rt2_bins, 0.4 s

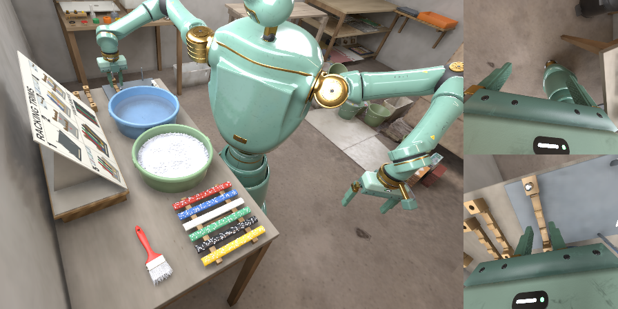R 149 -642 845, 0 1 -100, -86 52 0, 32. L 300 470 936, 1 0 -100, 34 -94 0, 110. Base. Camera 899 217 1520, -68 -22 -70, -44 89 15

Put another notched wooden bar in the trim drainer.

0 153 106 171 128 128 128 181 128 128 128 128 128 128 0 128 128 128
